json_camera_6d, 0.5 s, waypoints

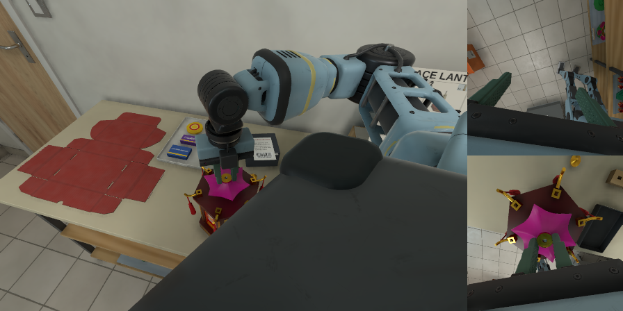R -17 50 501, 1 70 71, 97 -17 16, 25. L -435 326 31, -1 69 72, 71 -51 49, 110. Base. Head -45 46. Camera 1395, 0 -69 -72
{"right": {"position": [-0.017, 0.050, 0.501], "rotation": [-0.231, -0.692, 0.684, 0.973, -0.169, 0.157], "gripper": 0.025}, "left": {"position": [-0.435, 0.326, 0.031], "rotation": [-0.708, -0.514, 0.484, 0.706, -0.509, 0.491], "gripper": 0.110}, "base": [0.000, 0.000, 0.000], "head": [-0.785, 0.809]}

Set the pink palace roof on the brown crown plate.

{"right": {"position": [-0.017, 0.054, 0.506], "rotation": [-0.231, -0.693, 0.683, 0.973, -0.169, 0.157], "gripper": 0.000}, "left": {"position": [-0.435, 0.326, 0.031], "rotation": [-0.707, -0.511, 0.488, 0.707, -0.512, 0.488], "gripper": 0.110}, "base": [0.000, 0.000, 0.000], "head": [-0.784, 0.809]}
